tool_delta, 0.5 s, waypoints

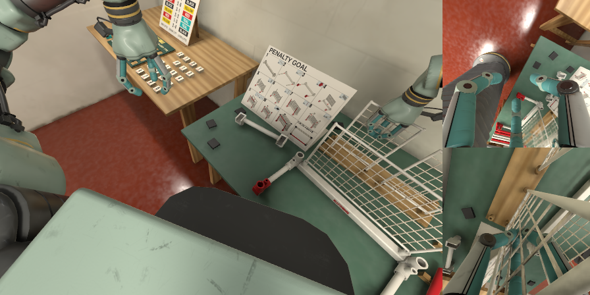R 533 497 393, 1 100 1, -77 1 -64, 0, tips 0 -5 146, 5 3 146, -5 3 145. L -180 302 397, 0 100 0, -7 0 100, 55, tips 0 36 147, 31 -18 147, -31 -18 147. Base. Head 20 56. Camera 701, 0 83 56, 100 0 0

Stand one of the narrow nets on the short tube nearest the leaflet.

R432543407499499438523t500520487i475486479m523486481 L500500500500500500500t500500500i500500500m500500500 E500500
